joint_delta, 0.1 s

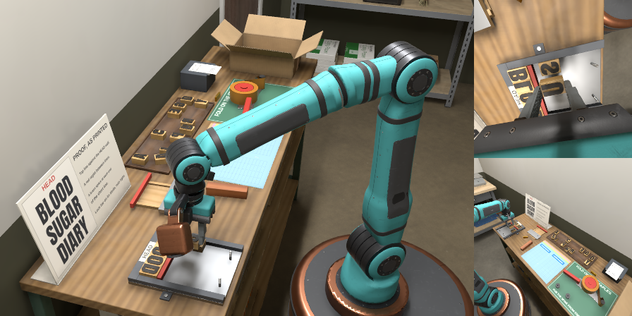R joints -13 0 109 0 71 -54, 624 127 75, 0 0 -100, -92 39 0, 44. Camera 662 1046 942, -13 -81 -57, -99 14 2

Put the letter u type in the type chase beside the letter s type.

R497503502498495508489
